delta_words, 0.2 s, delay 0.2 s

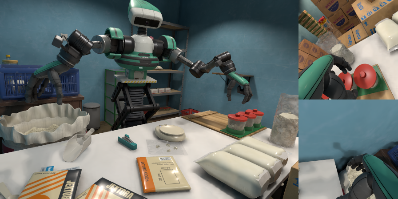R -331 152 562, 0 98 -17, -100 1 6, 85, tips 15 -3 124, 21 97 126, 4 97 126, -13 98 122, -27 94 107. L 441 166 848, 0 100 0, -77 0 64, 49, tips 15 -14 125, 24 -79 126, 6 -79 125, -10 -40 65, -22 -40 57. Base. Camera 1083, 1 22 97, 100 -7 0

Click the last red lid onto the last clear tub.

R up 1 away 1 open 1t500500501i500500500m500500500r500500500l500503499 L up 50 away 81 tipaway 0 open 1t500501500i500500500m500500500r500500501l501501502 B500500500
